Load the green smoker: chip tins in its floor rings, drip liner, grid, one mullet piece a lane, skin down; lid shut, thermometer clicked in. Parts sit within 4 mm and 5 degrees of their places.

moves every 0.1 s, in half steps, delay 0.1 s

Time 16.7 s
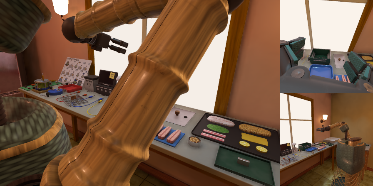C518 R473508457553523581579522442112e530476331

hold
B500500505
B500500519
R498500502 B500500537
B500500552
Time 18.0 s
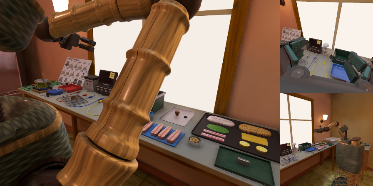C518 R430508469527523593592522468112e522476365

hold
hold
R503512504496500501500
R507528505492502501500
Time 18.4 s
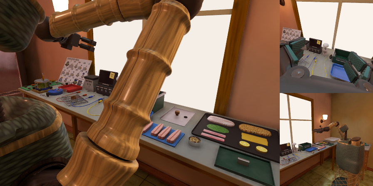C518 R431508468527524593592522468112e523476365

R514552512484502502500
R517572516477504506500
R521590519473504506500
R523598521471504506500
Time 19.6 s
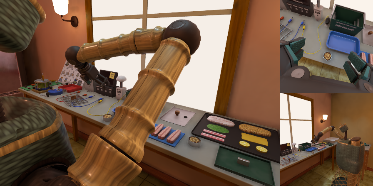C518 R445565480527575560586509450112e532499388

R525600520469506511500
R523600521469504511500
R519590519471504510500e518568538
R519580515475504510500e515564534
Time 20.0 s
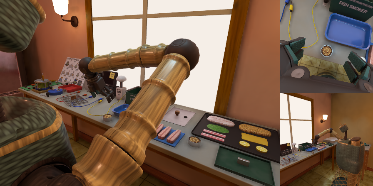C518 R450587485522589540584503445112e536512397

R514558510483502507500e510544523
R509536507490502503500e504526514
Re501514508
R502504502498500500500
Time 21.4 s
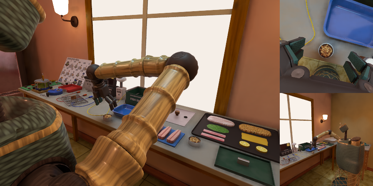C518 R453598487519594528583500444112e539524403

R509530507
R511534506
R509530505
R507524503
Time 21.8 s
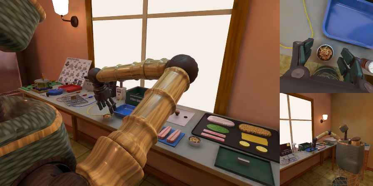C518 R454604488519594528583500444079e540526404

R504512501
hold
hold
hold
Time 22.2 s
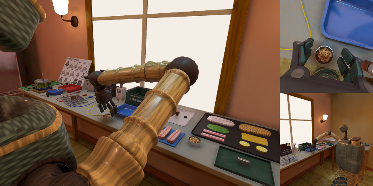C518 R455607488519594528583500444079e540528404

R498502500500500500494
R498506500
R500512500
R500516500
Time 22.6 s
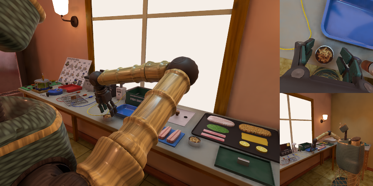C518 R455608488519594528583500444073e540528404

R500520500
R500520500
R500514500
R500508500
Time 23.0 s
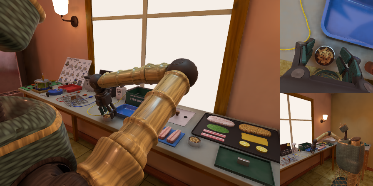C518 R455612488519594528583500444073e540530405

R500504500
hold
R500500500500500500483
hold
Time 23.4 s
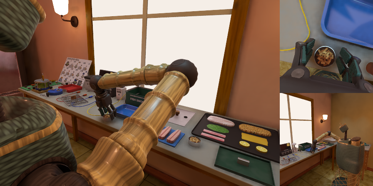C518 R455613488519594528583500444073e540530406

hold
hold
hold
R500500500500500500496
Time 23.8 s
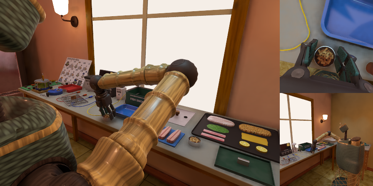C518 R455613488519594528583500444059e540530406

hold
hold
R500486500
R500470500
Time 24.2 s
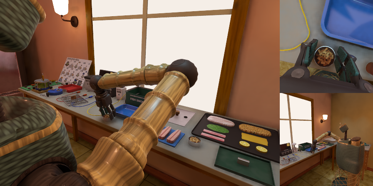C518 R455613488519594528583500444059e540530406

R503446504
R510430513
R523428531
R540440549e503494493
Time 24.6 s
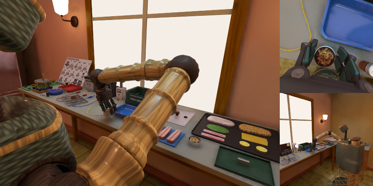C518 R456602490519594528583500444059e540526403

R553456569e504506499
R560466578e501510506
R565468581e497510509
R565468583e494510511
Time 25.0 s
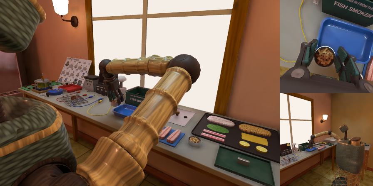C518 R467592503519594527583500444059e541526403

R565470581e488514516
R565470583
R567470583
R567470583
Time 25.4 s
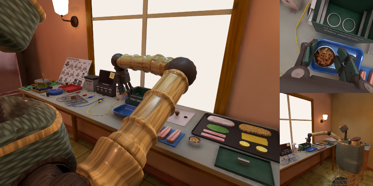C518 R482585521518594527583500444059e539529406

R565476583
R565484583
R563492580
R555496571
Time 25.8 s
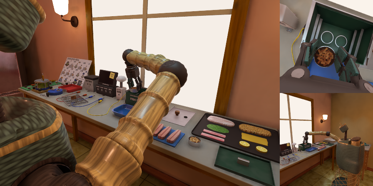C518 R496580539518594527583500444059e532533413

R540500553
R523500533
R510500515
R503500504
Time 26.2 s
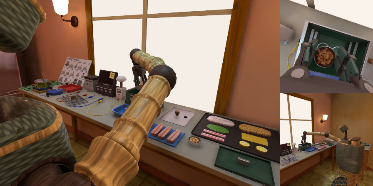C518 R506580551518594528583501444059e524538419

hold
R496498501
R496500501
R498508502
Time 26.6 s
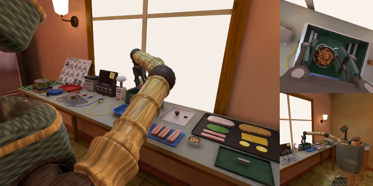C518 R506580552519594528583501444059e523538419

R501518504
R499532506
R497546507
R499560504
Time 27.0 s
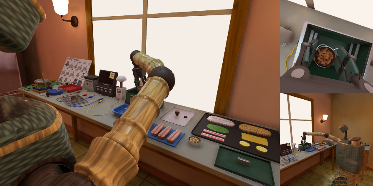C518 R506584552519594528583500444059e523540420

R500568500
R500572500
R500568500
R500562500
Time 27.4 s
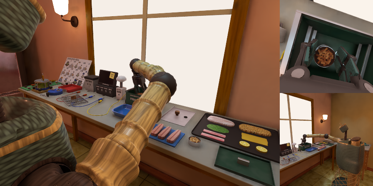C518 R506598553519594528583500444059e526546421

R500552498
R498538498
R498528498
R500516500
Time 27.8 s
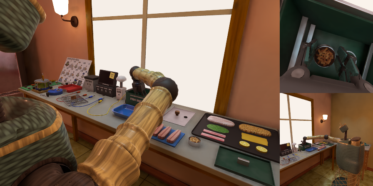C518 R506610553519594528583500444059e528552421

R500508500
hold
hold
R500502500500500500510
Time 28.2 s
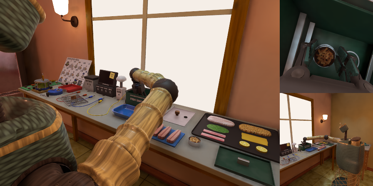C518 R505612553519594528583500444059e528553421

R500502500500500500507
hold
hold
R500498500
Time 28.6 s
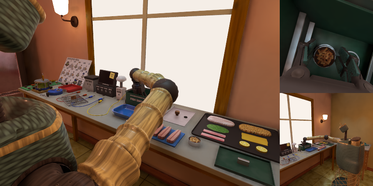C518 R506612553519594528583500444066e528553421

R500496500
R502488500
R500476500
R500454498
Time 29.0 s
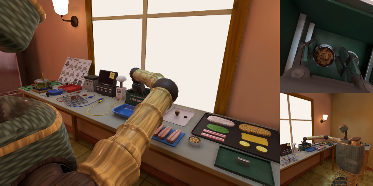C518 R506611553519594528583500444066e528552421

R500426498
R500408498
R501400494
R511414480500500500514
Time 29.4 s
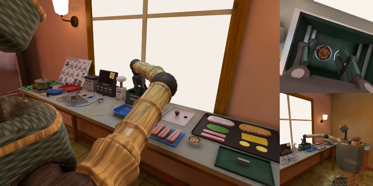C518 R506594553519594528583501444066e526546420

R524436458
R537462436
R544482418
R551496407e600482424
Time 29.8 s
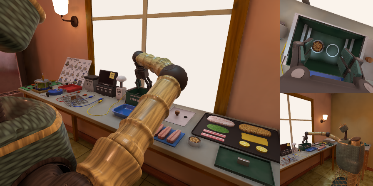C518 R512582542519594529583501444080e534537413

R554500403e599488418
R556502401
R556502401
R556500399
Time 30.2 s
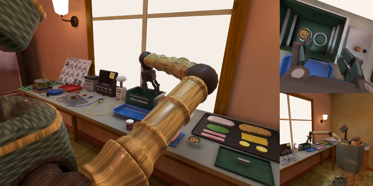C518 R523582521519594529583501444080e555533395

R556502401
R554504403
R554506403
R554512403e559512410
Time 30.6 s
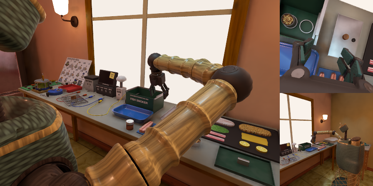C518 R535582500519594529583501444080e570531375

R552524403e557520410
R552534405498500500500e553522409
R551536407e547524410
R551538407e545528408
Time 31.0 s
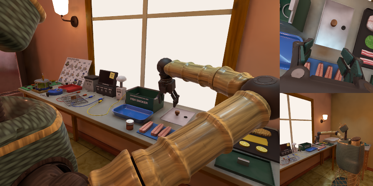C518 R546587479519594529583501444080e583534355

R551540409
R551540409
R549540408
R549538408
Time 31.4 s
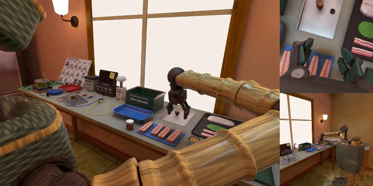C518 R557596459519594529583501444080e592540334

R549538408e523540399
R547536412e518542404
R544534418e513540411
R537526434498500498500
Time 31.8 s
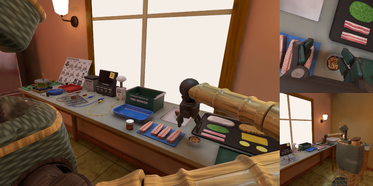C518 R568604439519594529583501444080e597548312

R524520456
R513510476
hold
hold
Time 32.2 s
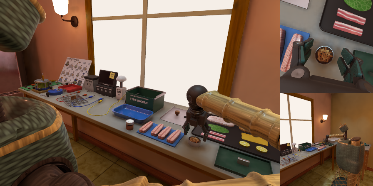C518 R573607431519594528583500444080e598553300

hold
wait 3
R498500502
hold
R498500502
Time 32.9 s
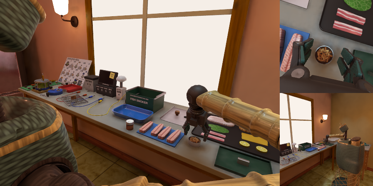C518 R573607431519594528583500444080e598553300

hold
hold
R498502500500500500494
R498506500
R500514500
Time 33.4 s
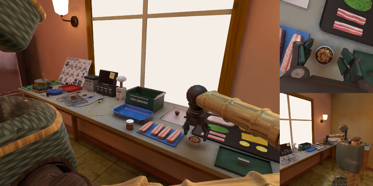C518 R572608431519594528583500444075e598553300

R500518500
R498520500
R498520498
R498516498
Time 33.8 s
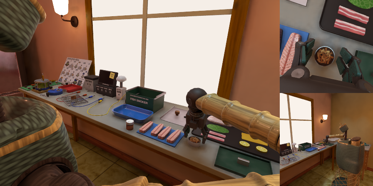C518 R572611431519594528583500444074e598554301

R500508500
hold
hold
R498500500500500500483
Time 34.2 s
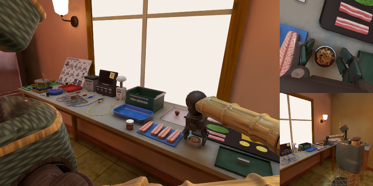C518 R572614431519594528583500444074e598555301

hold
hold
hold
hold
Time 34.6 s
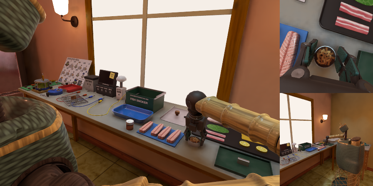C518 R572614431519594528583500444059e598555301

hold
R498486502
R497472507
R489456522
R480448539
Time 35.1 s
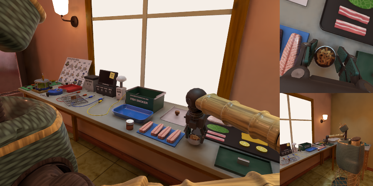C518 R572610432519594528583500444059e598554301

R469448565
R462456583e489466589
R457462591e485470599
R455462594
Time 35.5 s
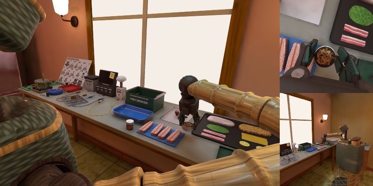C518 R565600447519594528583500444059e596546315

R456460596
R455462594502500500500
R454462596
R456464596
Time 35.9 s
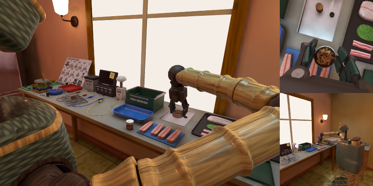C518 R556592467519594528583500444059e591539337

R455462594e459482593
R455462594
R457462593
R457464593
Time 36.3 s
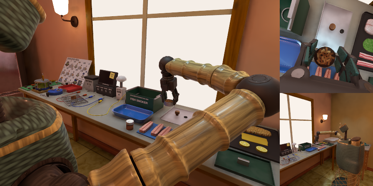C518 R547584488519594528583500444059e581534358

R457464593
R457468593
R457476593
R458488595
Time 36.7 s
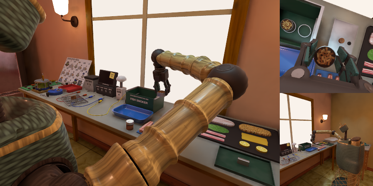C518 R537576509519594528583500444059e568530377

R456502598
R456514598
R459518591e431528579
R466520580
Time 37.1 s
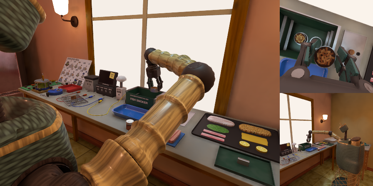C518 R528577530519594527583500444059e552531397

R476516558
R485510537
R492502517
hold
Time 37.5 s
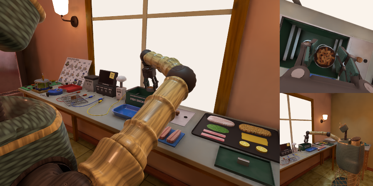C518 R523580541519594528583500444059e541536408

hold
hold
hold
R502498498
R502502498
